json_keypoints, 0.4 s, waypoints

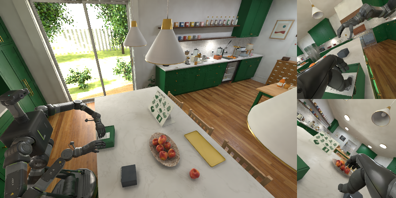R 480 -271 210, 63 11 -77, 76 13 64, 62, tips 15 8 125, 21 85 126, 4 85 125, -12 86 122, -27 88 109. L 461 -29 95, -8 -51 -86, -30 83 -47, 25, tips 16 -30 123, 21 -70 125, 4 -70 126, -12 -70 122, -27 -72 109. Base. Camera 612 -997 1042, 30 79 -53, 93 -36 -1
{"right": {"points": [404.7, -283.8, 302.6, 449.3, -276.1, 184.1, 511.6, -265.4, 236.8], "thumb": [14.6, 7.8, 124.8], "index": [20.8, 85.0, 125.7], "middle": [3.9, 85.2, 125.3], "ring": [-12.3, 86.0, 121.6], "little": [-27.3, 88.3, 108.8]}, "left": {"points": [470.4, 32.3, 197.5, 453.9, -10.2, 84.2, 467.4, -47.6, 105.2], "thumb": [16.4, -29.8, 123.0], "index": [20.9, -70.0, 125.4], "middle": [4.2, -69.7, 125.7], "ring": [-12.5, -70.4, 121.7], "little": [-27.1, -72.5, 109.4]}, "base": [0.0, 0.0, 0.000]}

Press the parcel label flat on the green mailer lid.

{"right": {"points": [404.5, -284.2, 302.8, 448.9, -276.4, 184.2, 511.3, -265.7, 236.9], "thumb": [14.7, 7.8, 124.8], "index": [20.8, 85.2, 125.7], "middle": [3.9, 85.3, 125.3], "ring": [-12.3, 86.1, 121.6]}, "left": {"points": [487.6, 26.9, 191.7, 468.7, -9.8, 75.3, 486.3, -58.6, 102.6], "thumb": [12.3, -16.0, 125.3], "middle": [4.3, -69.8, 125.1], "little": [-27.2, -72.3, 109.4]}, "base": [0.0, -0.1, 0.000]}
